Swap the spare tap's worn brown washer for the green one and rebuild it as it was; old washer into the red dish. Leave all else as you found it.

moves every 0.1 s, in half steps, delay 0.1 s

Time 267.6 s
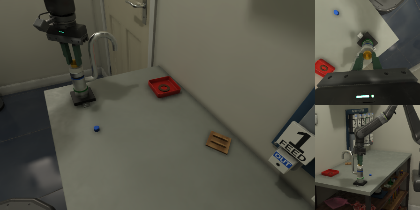C541 R434584397500600500403500524024e387465344

hold
hold
R500498497500500500500
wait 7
R500498497500500500514
hold
hold
hold
hold
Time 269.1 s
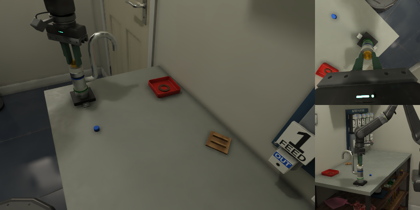C541 R434584397500600500404500528028e387465344

hold
hold
R498490499500496500500
R500474497500488500500
R499466494500470500500
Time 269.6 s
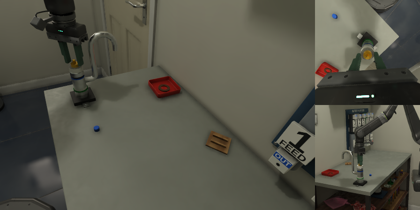C541 R434583397500600500403500526038e387465344

R502468491500450500500
R506472485500438500500
R512476474500434500500
R521484459500434500500
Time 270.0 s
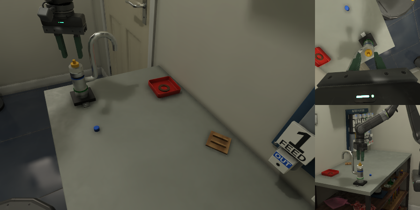C541 R436576394500600500401500487038e385463340

R532490441500436500500
R538496431500436500500
R541500426500434500500
R539506429498434499500
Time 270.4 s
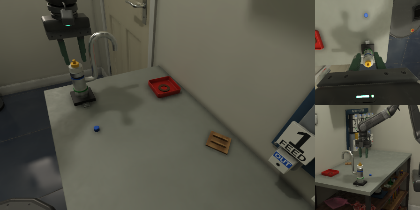C541 R443575382500600500419500442038e387460333

R535512434498434499500
R532518441500434500500
R530522447500434500500
R525532451498436499500
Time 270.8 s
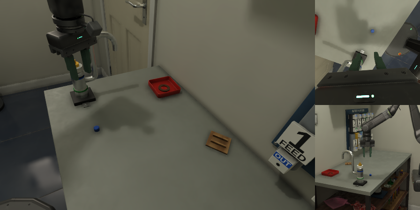C541 R451578368500600500457500410038e391460329

R523544453498436499500
R523560457500436500500
R519578465500436500500
R514590475500436500500
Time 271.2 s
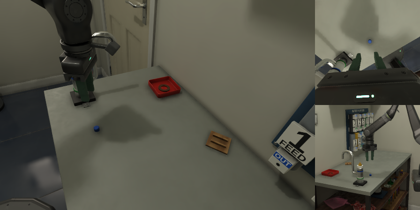C541 R456589358500600500504500400038e398463329

R506596485500438500500
R502584494501448498500
R498562499501462498500
R497534498500478500500
